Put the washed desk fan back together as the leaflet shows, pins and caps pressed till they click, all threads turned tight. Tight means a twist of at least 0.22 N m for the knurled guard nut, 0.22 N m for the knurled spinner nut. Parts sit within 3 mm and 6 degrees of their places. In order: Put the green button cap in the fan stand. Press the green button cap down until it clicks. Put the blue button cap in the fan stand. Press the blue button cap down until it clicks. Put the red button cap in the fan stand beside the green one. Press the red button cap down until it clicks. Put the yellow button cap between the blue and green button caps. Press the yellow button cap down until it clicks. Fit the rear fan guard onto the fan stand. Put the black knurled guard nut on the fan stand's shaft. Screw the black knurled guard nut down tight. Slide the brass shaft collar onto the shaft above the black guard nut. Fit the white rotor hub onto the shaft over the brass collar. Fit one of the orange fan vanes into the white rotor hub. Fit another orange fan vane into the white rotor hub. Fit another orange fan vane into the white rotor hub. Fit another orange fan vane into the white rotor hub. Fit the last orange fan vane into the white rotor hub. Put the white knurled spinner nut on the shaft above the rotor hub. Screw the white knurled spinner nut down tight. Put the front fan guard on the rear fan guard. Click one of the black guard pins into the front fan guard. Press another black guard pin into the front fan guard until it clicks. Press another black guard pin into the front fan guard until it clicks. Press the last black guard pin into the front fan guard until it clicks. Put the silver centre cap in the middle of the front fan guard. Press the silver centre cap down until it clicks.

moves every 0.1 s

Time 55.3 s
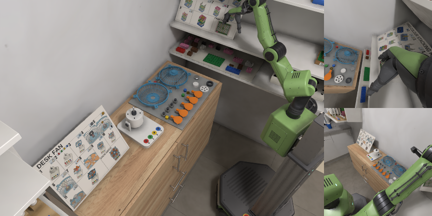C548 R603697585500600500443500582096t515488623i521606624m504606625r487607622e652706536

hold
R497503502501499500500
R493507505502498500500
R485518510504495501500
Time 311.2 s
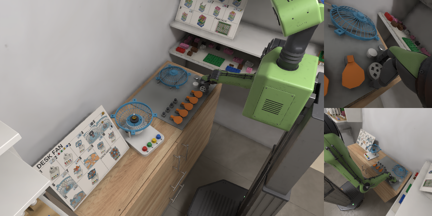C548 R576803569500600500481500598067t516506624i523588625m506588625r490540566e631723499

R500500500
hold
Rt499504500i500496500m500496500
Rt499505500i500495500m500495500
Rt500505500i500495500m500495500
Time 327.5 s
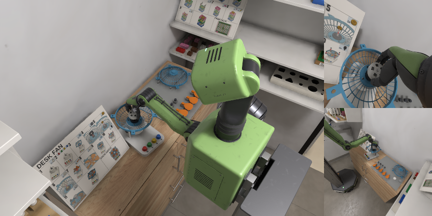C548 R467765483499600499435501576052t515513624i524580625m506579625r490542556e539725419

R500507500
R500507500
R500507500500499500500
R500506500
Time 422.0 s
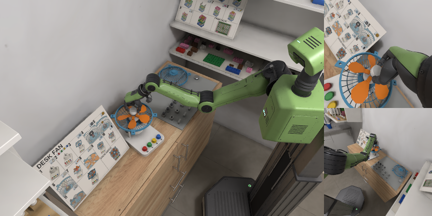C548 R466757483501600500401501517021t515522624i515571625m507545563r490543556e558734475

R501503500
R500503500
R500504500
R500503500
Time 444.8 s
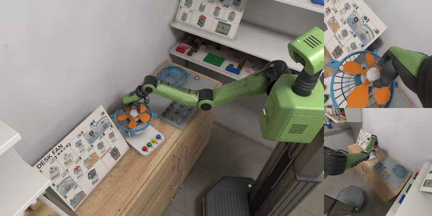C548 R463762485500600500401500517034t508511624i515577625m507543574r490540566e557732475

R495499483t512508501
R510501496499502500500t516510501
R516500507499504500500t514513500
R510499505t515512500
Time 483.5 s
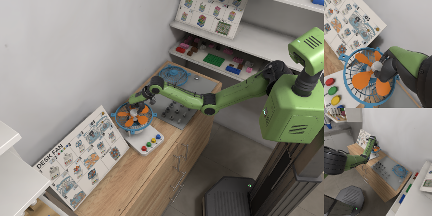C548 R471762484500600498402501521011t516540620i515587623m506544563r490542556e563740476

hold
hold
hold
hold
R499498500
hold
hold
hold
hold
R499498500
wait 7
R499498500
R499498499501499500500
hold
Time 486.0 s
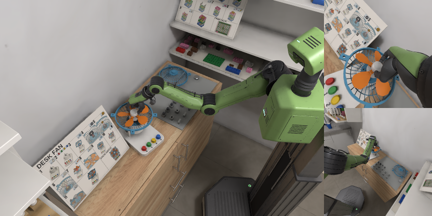C548 R471762484500600499402501520013t516538621i514588623m506544563r490542556e563740475

Rt500499500i500504500m500499500
Rt500499500i500504500
Rt500487502i500506501m500500503r500499502
Rt500475503i501502501m500500506r500499505
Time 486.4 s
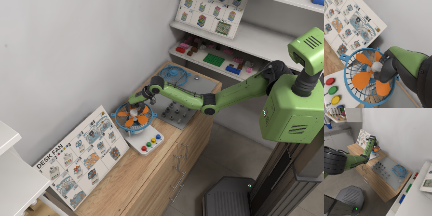C548 R471761483500600499402500520023t515531622i514595624m506543565r490542557e563740475

Rt500478503i501497502m500501507r500498506
Ri501492501m500500506r500499506
Rt499495501i500492501m500500505r500499505
Rt500498500i500492500
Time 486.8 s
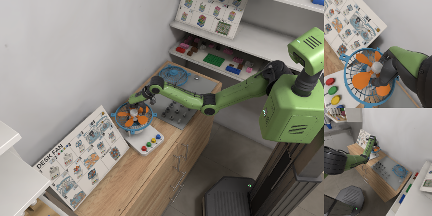C548 R471761483500600499402500520039t515512624i515589625m506543573r490540565e563740475

Rt500499500i500492500m500500502r500500502
Rt500499500i500492501
Ri501492501m500500501
Ri501491500
Ri501491500
Ri500490500
Ri500490500
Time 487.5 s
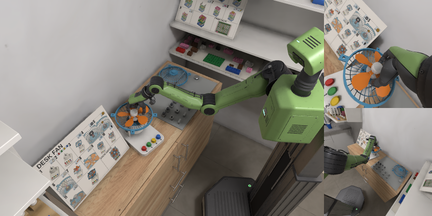C548 R470761484500600499402500520038t515511624i515586625m506543574r490540566e562739475

Ri500489500
Ri501489500
Ri501488500
hold
Ri501488499
Ri501487499
hold
Ri501487499
Ri501487499
Ri501486499
hold
hold
Ri501486499
Ri501485499
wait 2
Rt500504500i500496500
R503500499i500499500
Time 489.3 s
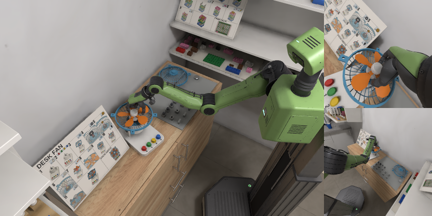C548 R470761484500600499402500520036t515513625i515585625m506543574r490540566e562739475

R502500499t500504500i500499500
R501500500t500504500i500499500
R500500500i500499500
Rt500503500
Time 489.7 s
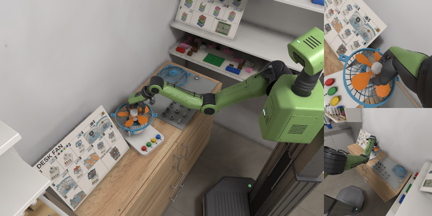C548 R470761484500600499402500520033t515517625i515587625m506543574r490540566e562739475

Rt500503500
Rt500503500
Rt500503500
Rt500503500
Rt500503500
Rt500503500
Rt500503500
Rt500503500
Rt500503500
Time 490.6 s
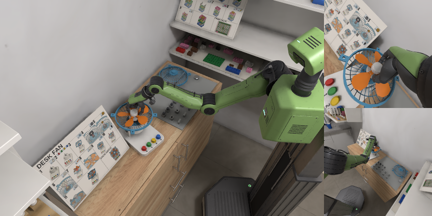C548 R470761484500600499402500520025t515525625i515587625m506543574r490540566e562739475

Rt500503500
Rt500504500
hold
Rt499504500
Rt499503500
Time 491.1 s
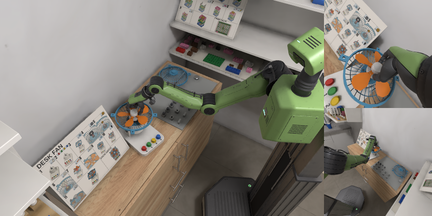C548 R470761484500600499402500520021t515529625i515587625m506543574r490540566e562739475

Rt500503500
Rt500503500
Rt500504500
hold
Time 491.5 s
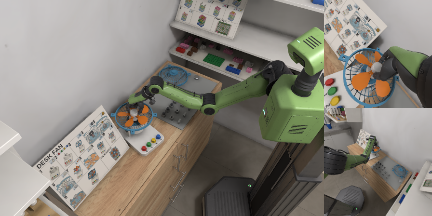C548 R470761484500600499402500520016t515534625i515587625m506543574r490540566e562739475

Rt500504500
Rt500504500
Rt501509497i501488500
Rt504531484i504464493m500500497r500501498
Rt508548466i507444479r500500497
Rt510552459i509439472m500500497
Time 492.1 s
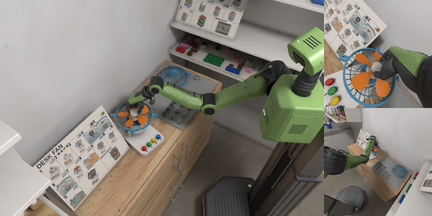C548 R470761484500600499402501520011t516538624i515585625m506543572r490540564e562739475

Ri508439472m500500497r500500497
Rm500500497r500500497
Rt509548462i509437475m500500497
R497498500m500500497r500500497
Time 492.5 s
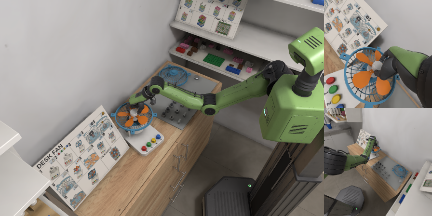C548 R471762483501600499402501519009t516542622i515589623m506543568r490540560e563740475

R498498500
R498498500500500501500i509436475m500500497r500501497
R498498500
Rm500500497
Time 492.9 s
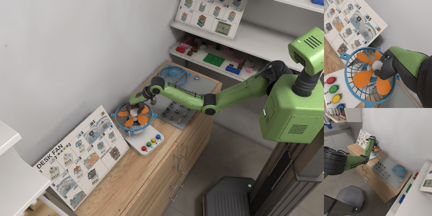C548 R472762483500600499402501519009t516543622i514590623m506544565r490541557e563740475

R498498500m500501498r500501499
R499498500
hold
Rt509544463m500501499r500501499
hold
R499497500
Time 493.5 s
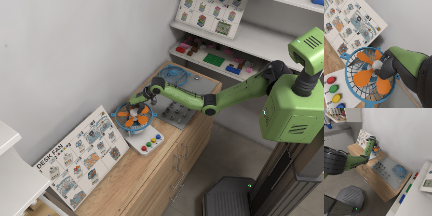C548 R472762483500600499402501519009t516544622i515591622m506545563r490543556e563740475

hold
hold
hold
R499497500
hold
hold
hold
R499497500
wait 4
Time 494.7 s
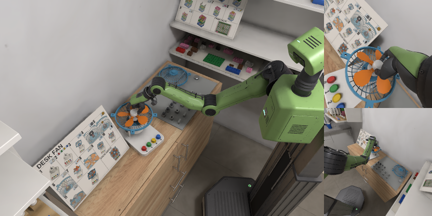C548 R472762483500600499402500519008t516546621i515593622m506545562r490543556e564741475

R499497500501499500500
R499497499
Rt508542465
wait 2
Rt503524486i503462497
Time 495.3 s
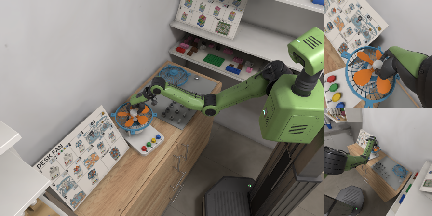C548 R472762483500600499402501518008t516546621i514593622m506545562r490543556e564741475

Rt500499500i500499500
Rt500499500i500502500
Rt500499499i500504499
Rt501499499i501504499
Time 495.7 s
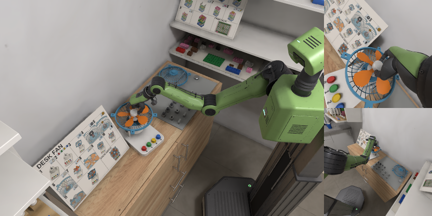C548 R472761483500600499402500518013t516542621i514596622m506545562r490543556e563741475

Rt500487501i500505501m500499503r500499502
Rt500470502i501502502m500499506r500498506
Rt499473503i500496503r500498508
Ri500492502m500500506r500498506
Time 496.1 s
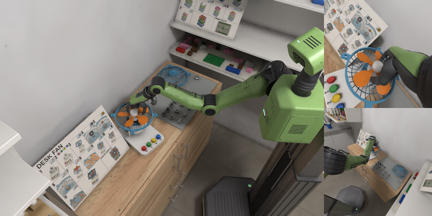C548 R472761483500600499402500518039t515516624i515596624m506544568r490541562e563741475

Rt499493501i500491502m500500506r500499504
Ri500492501r500500503
Ri500491501m500500503
Ri500490501
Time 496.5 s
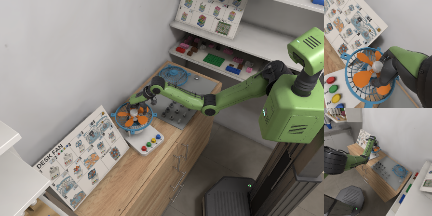C548 R472761483500600499402500518041t515512625i514592625m506544574r490540566e563740475

Ri500490500
Ri501489500
Ri501489500
Ri501488500
Ri501488500
Ri501487500
Ri501487500
R503500499500499500500i501486501
hold
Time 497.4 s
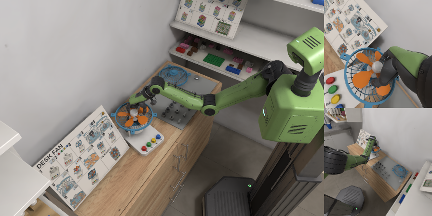C548 R471761483500600500402500518040t515512625i515590625m506544574r490540566e563740475

Ri501485500
hold
Ri501484500
hold
R504500500499501500500i501484500
R504500502498503500500
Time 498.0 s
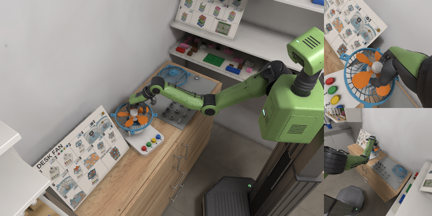C548 R471761483499600499402499519040t515512625i515589625m506544574r490540566e563740475

R504500502498503499500i501483499
Ri501483499
hold
Ri500483499
hold
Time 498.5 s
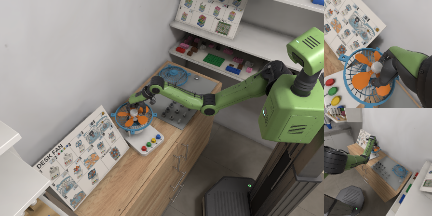C548 R471761484500600498402500521039t515512625i516587625m506544574r490540566e563740476

Ri500483499
hold
hold
Ri500482499
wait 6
Ri500481499
hold
hold
Ri500481498
hold
hold
hold
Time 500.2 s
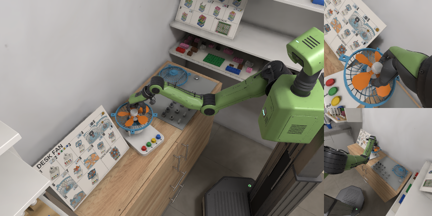C548 R471761484500600498402500521038t515512625i514586625m506544574r490540566e563740476

hold
R500500500501498500500t501501500i501488500
R494500500502497500500t501502499i501492500
R491499500502497500500t500507499i501490500m500500498r500500498
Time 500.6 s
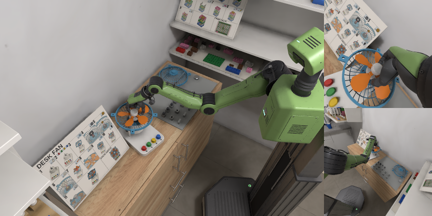C548 R469761484500600500402500518034t515513624i515581625m506544574r490540566e562739476

R490499499t501512498i502488499m500500497r500500497
Rt499499500i500501500m500500501r500500501
R497500499500500500500t500495501r500500502
hold
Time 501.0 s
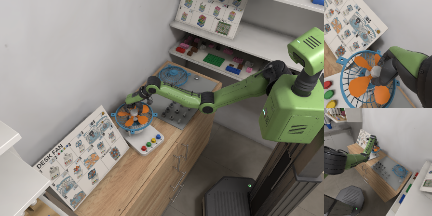C548 R467761484500600500401500517032t515515624i515580625m506544574r490540566e560736475

hold
Rt500499500
R500500500
hold
R500500501
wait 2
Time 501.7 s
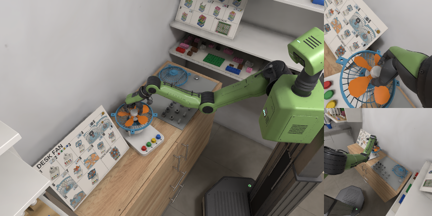C548 R467761484500600500401500517034t515514624i515581625m506544574r490540566e560736475

hold
Rt500505500i500495500
hold
Rt500505500i500495500
Rt500504500i500495500
